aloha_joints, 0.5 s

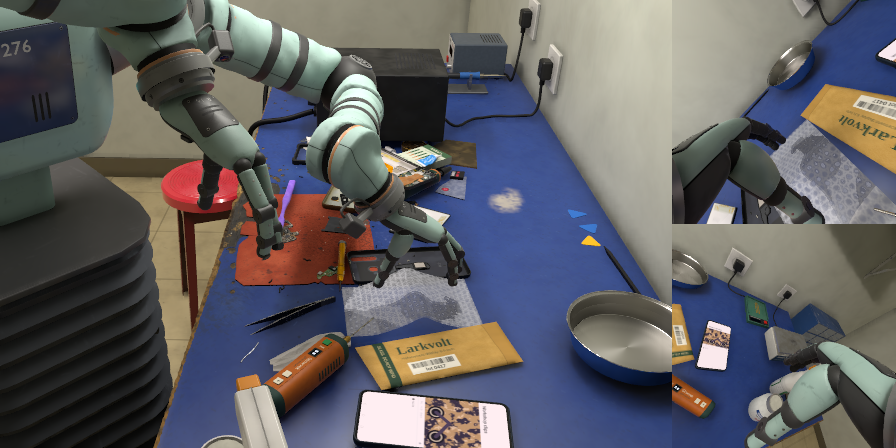R joints 133 29 -97 104 -123 86 -99, 460 81 251, 0 0 -100, 100 0 0, 81, tips 13 -10 103, 18 89 104, 3 90 105. L joints 27 63 -28 123 72 -129 143, 451 359 47, 0 0 -100, -60 -80 -1, 81, tips 13 13 102, 18 -84 105, 4 -85 105. Torso joints 193. Camera 897 -211 555, -62 59 -51, 69 73 0
[0.478, 1.095, -0.480, 2.154, 1.250, -2.245, 2.493, 1.00, 0.013, 0.013, 0.102, 0.018, -0.084, 0.105, 0.004, -0.085, 0.105, 2.323, 0.504, -1.691, 1.810, -2.149, 1.495, -1.730, 1.00, 0.013, -0.010, 0.103, 0.018, 0.089, 0.104, 0.003, 0.090, 0.105, 0.193]

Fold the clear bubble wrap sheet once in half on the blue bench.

[0.474, 1.088, -0.488, 2.165, 1.258, -2.262, 2.513, 0.68, 0.013, -0.005, 0.104, 0.018, -0.071, 0.105, 0.004, -0.070, 0.105, 2.323, 0.504, -1.691, 1.810, -2.149, 1.494, -1.730, 1.00, 0.013, -0.010, 0.103, 0.018, 0.089, 0.104, 0.003, 0.090, 0.105, 0.193]
